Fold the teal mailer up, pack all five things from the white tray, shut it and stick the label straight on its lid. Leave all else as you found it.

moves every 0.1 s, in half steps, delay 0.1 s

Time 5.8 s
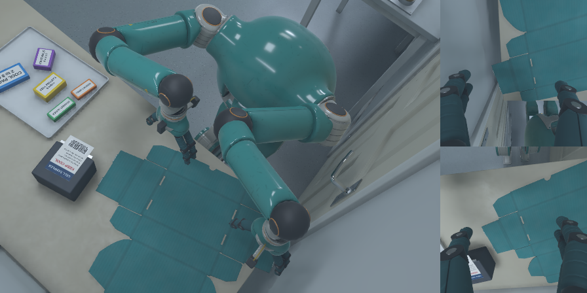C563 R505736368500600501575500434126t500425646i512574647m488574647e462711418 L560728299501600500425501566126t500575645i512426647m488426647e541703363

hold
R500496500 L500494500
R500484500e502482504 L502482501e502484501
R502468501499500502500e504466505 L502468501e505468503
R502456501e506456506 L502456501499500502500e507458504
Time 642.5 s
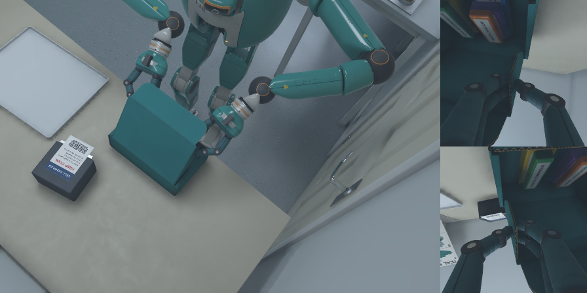C563 R480741397464551422586486451000t500492644i512506647m488507646e442683479 L524741363434550444570514430000t500507644i512493646m488493646e633691409

R497502486 L494504487 B494498501
R498502492501502498500 L495504490 B495498501
R499502495
hold
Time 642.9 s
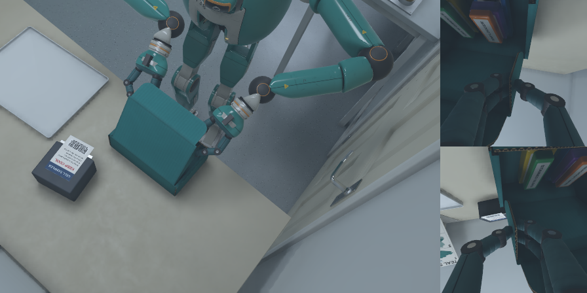C563 R480741397464551422586486451000t500492644i512506647m488507646e443683481 L524741364434550444570514430000t500507644i512493646m488493646e633691411

hold
R505520508487498513500 L507520504486502508500
R511538516477494526500 L515540509471506517500
R514548520472492530500 L517550510465508519500
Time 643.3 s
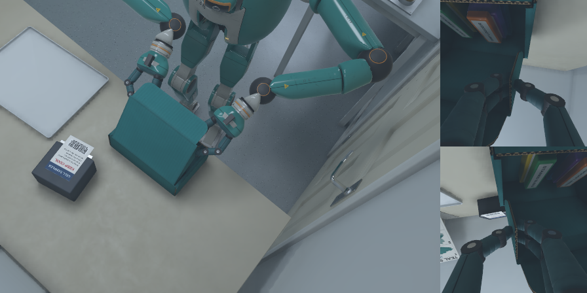C563 R481745399461540417588490454000t500492644i512506646m488507646e445688479 L525744365430540441568510427000t500507644i512493646m488493646e636699413

R511546516472494530500 L515548509464506520500
R509542512474496527500t500518491i500480489m500486494 L512546507468504518500
R505536508479496522500e528544482 L510538504472502516500
R502522504487498513500e519524488 L505526499483500508500
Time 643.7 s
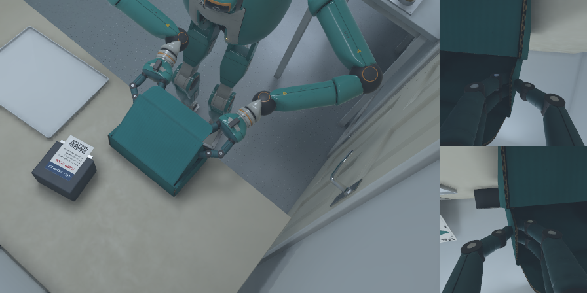C563 R483752402459516410591499458000t500492644i512506646m488506646e450699475 L528752367424515437564501423000t500507644i512493646m488493646e642721420

L504514498493500503500
R500502500499500502500
hold
Lt500485493i500516491m500515493
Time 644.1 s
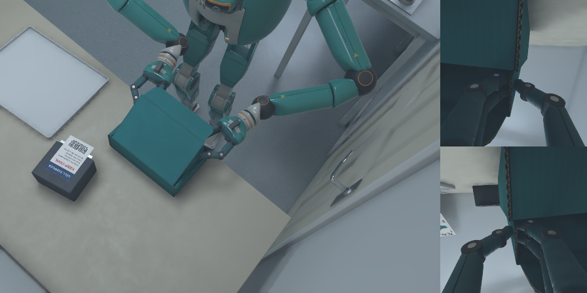C563 R483753402459512410591501458000t500492644i512506647m488506646e451700474 L528753367423512437563500423000t500507644i512493646m488493646e642725422

Lt500493497i500507496m500506497
Lt500501500i500499500m500499500
Lt500502500i500498500m500498500
Lt500503500i500497500m500498500
Ri500479488 Lt500504500i500497500m500497500
Lt500510501i500491500m500491500
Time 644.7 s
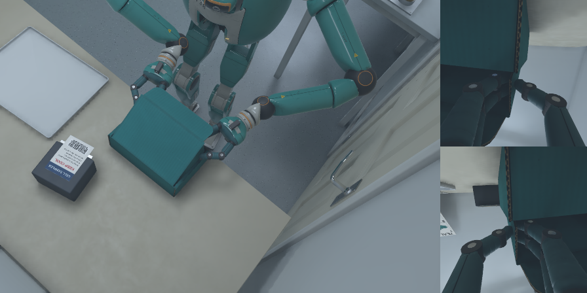C563 R483753402459512410591501458000t500492644i512506647m488506646e451700474 L528753367423512437563500423003t500510644i512490647m488490647e642725422

hold
hold
hold
hold
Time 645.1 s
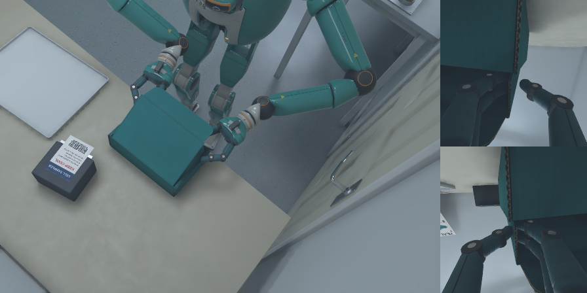C563 R483753402459512410591501458000t500492644i512506647m488506646e451700474 L528753367423512437564500423020t500519645i512482647m488482647e642725422

hold
hold
L506500509
L516498519
L524496529
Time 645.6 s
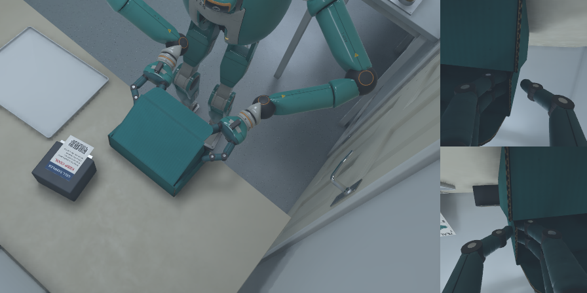C563 R483753402459512410591501458000t500492644i512506647m488506646e451700474 L530753369423512437564500423021t500519645i512482647m488482647e644724423

L530496532
L530496520
L528498503
L544498470e525478513
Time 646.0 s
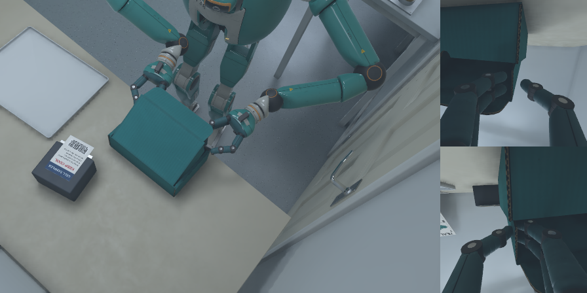C563 R483753402459512410591501458000t500492644i512506647m488506646e451700474 L536752373424512437564500423021t500519645i512482647m488481647e650721426

L563498443
L559496445505496499500
L539494463513492498500
Rt500517491i500479487 L513484482525486501500e495440481
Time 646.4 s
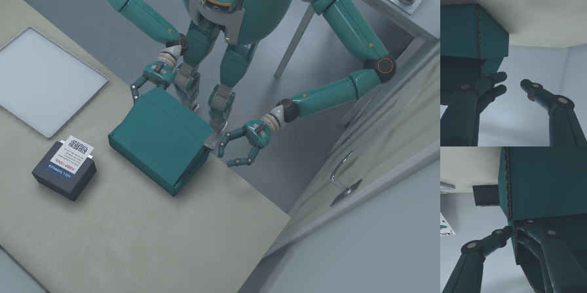C563 R483753402458512410591501458000t500492644i512506647m488506646e451700474 L548751363425516435566503425021t500519645i512482647m488481647e655715429

L496480495537478501500
L490476501543472498500
L490478505549470497500
L490476505550470498500
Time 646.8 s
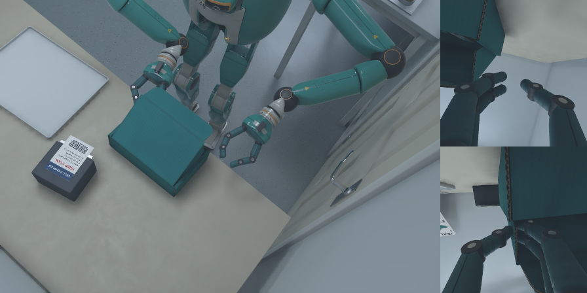C563 R483753402458512410591501458000t500492644i512506646m488506646e451700474 L547746362439536430579524443021t500519645i512482647m488481647e650700422

L488476504555468498500
L487474506558466498500
L485472505560466497500
L485470505564462499500
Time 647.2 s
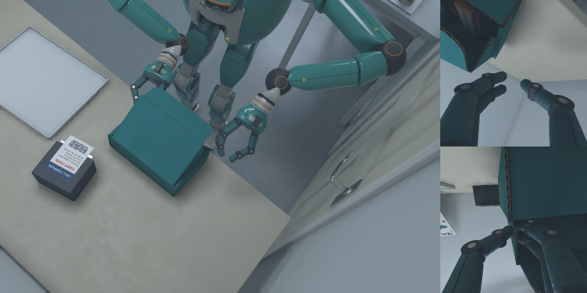C563 R483753402458512410591501458000t500492644i512506646m488506646e451700474 L545741363457565438590539479021t500519645i512481647m488481647e642690416

L482468506567460498500
L482468506568460499500
L484468504568462499500
L485470502567462498500
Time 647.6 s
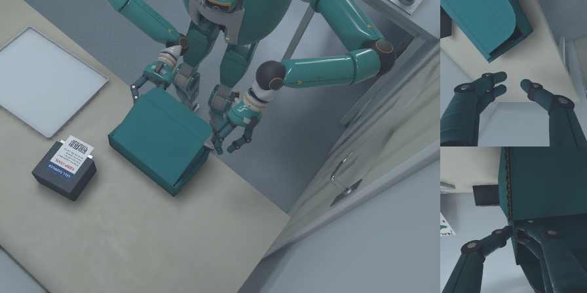C563 R483753402458512410591501458000t500492644i512506646m488506646e451700474 L542734365472590467589537527021t500519645i512481647m488481647e628686410

L485470502567460498500
L485470502567460498500
L485472502567460498500e422490485
L484472504567460498500e419488490
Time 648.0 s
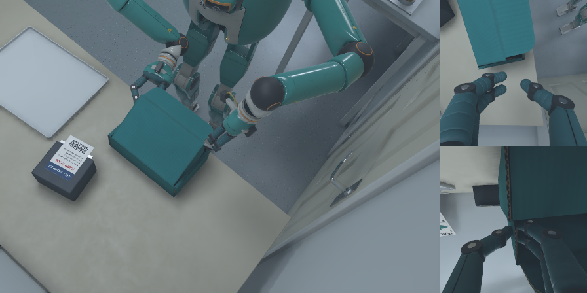C563 R483753402458512410591501458000t500492644i512506646m488506646e451700474 L538728366477597508574512566021t500519645i512481647m488481647e611684406

Rt500517492i500478486 L468476513555466498500e421496494
L441484535536478499500e436502498
L419496552519488500500e449506499
L412502559507494500500e457504502
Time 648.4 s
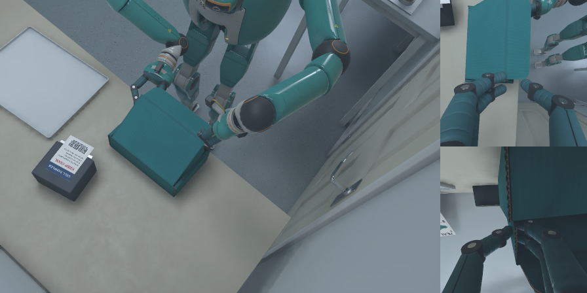C563 R483753402458512410591501458000t500492644i512506646m488506646e451701474 L526724374474591532561490579021t500519645i512481647m488481647e596684405

L411502561e457500504
L410504560e452500506
L412508559
L419510556
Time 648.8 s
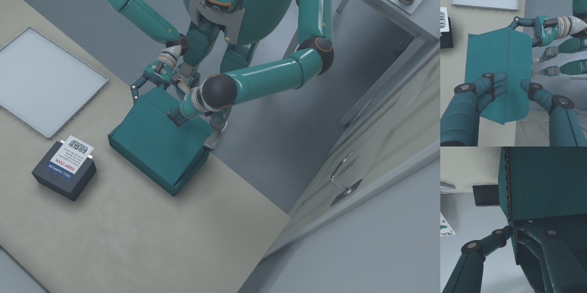C563 R483753402458512410591501458000t500492644i512506646m488506646e451700474 L507725387474591532560489579021t500519645i512481647m488481647e585684406

L436524543
L465548523
L489554507
L497530501
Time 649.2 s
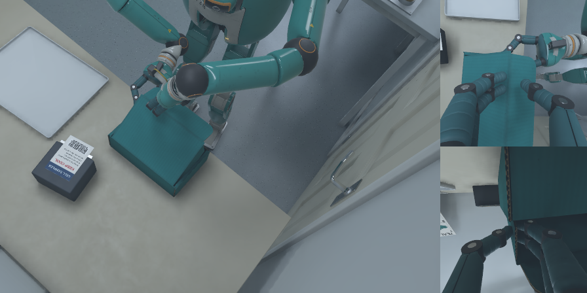C563 R483753402458512410591501458000t500492644i512506646m488506646e451700474 L498733394474591532560489579021t500519645i512481647m488481647e580689406

hold
hold
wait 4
L501498498
hold
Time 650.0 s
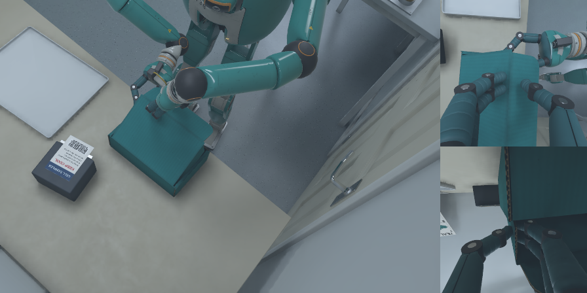C563 R483753402458512410591501458000t500492644i512506646m488506646e451700474 L498734394473591532560490579021t500519645i512481647m488481647e580689406

L500500500
hold
Rt500514494i500482490m500489496 L500500500t500503500i500497500m500497500
Rt500505498i500493497m500496499 Lt500510500i500490500m500490500
Rt500499500i500501500m500501500
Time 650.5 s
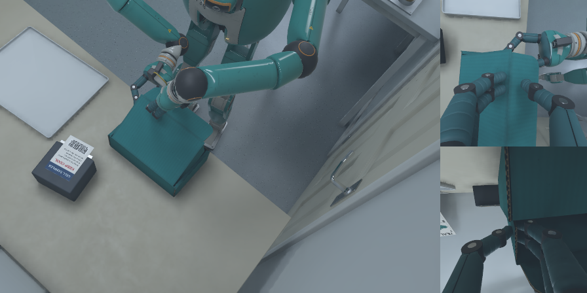C563 R483753402458512410591501458000t500492644i512506647m488507646e451700474 L498734394473591532560490579026t500522646i512479647m488479647e580689406

Rt500498500i500502500m500502500
Rt500497500i500503500m500503500
Rt500496500i500504500m500504500
Rt500490500i500510499m500509499
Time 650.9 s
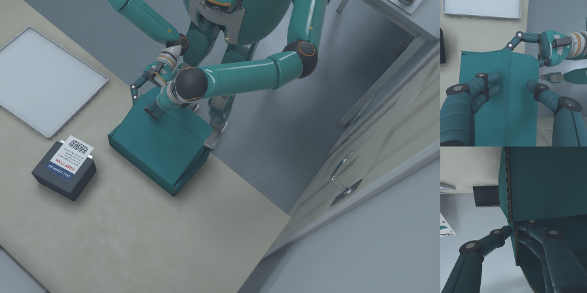C563 R483754402459513410591501458004t500488645i512510647m488510647e451700474 L498734393473591532560490579041t500529646i512472647m488472647e580689406

Ri500509500m500509500
Rt500494501
hold
L500502500
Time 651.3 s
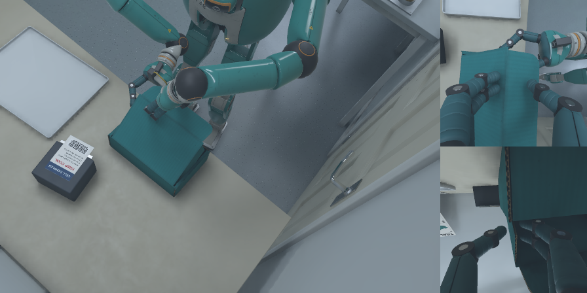C563 R483754402459513410591501458021t500480645i512518647m488518646e451700474 L498734393473591532560490579041t500529646i512472647m488471647e580689406

L500506500
L501508498
L503512499500500500500
L503512499499500502500
R508498510
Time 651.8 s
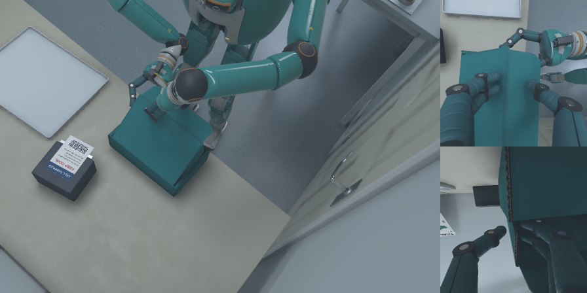C563 R483754402459513410591501458021t500480646i512518647m488518646e451700474 L498735393473591532560490579041t500529646i512472647m488471647e581690406

R515496521 L500504500
R521496531
R523496535
R513494532
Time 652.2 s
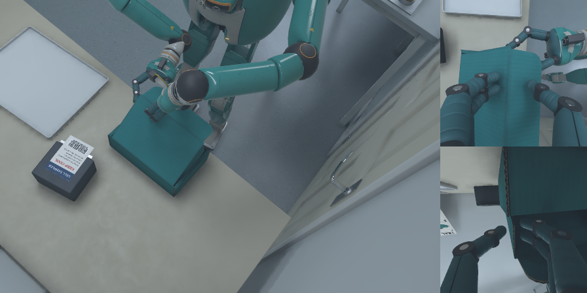C563 R486753407459513410591501458021t500480646i512518647m488518646e452701474 L498736393472591531560491579041t500529646i512472647m488471646e582690406

R498490527
R463480534e466472521
R432468543e442452542 Lm500501500
R426466537501500494500e435448552
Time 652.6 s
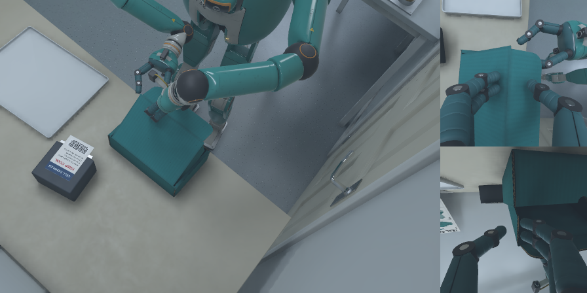C563 R482749415459513410591501458021t500480646i512518647m488518646e445696479 L498736393472591531560491579041t500529646i512472647m488471646e581690406

R438476521508500486500
R452488487519500469500
R459496456528502454500
R461502441536502445500e466442552
